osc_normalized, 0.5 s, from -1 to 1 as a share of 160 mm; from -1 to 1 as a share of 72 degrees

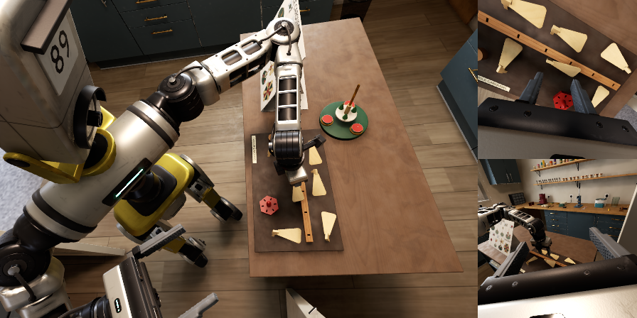R 332 -23 412, 32 94 -7, 94 -31 15, 110. L 334 304 123, 8 13 -99, 79 -61 -1, 51. Base. Camera 440 45 793, -37 27 -89, 78 61 -14

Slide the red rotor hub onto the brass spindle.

[0.000, 0.000, 0.000, 0.000, 0.000, 0.000, -1.00, -0.144, -0.601, -0.231, -0.057, 0.043, -0.145, 0.08, 0.000, 0.000, 0.000]
